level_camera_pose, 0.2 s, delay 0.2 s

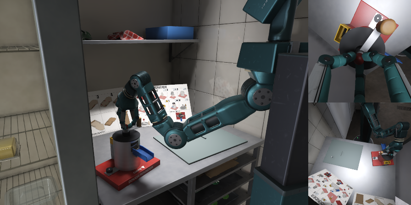R -130 372 872, -10 99 9, 72 14 -68, 15, tips 0 -17 151, 12 7 151, -13 8 151. Base. Camera 601, 0 29 96, 100 1 0
R467593468490599509572514432015t500500500i500500500m500500500 B500500500

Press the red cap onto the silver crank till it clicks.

R468592468490599509572514432019t500497501i502502501m498502501
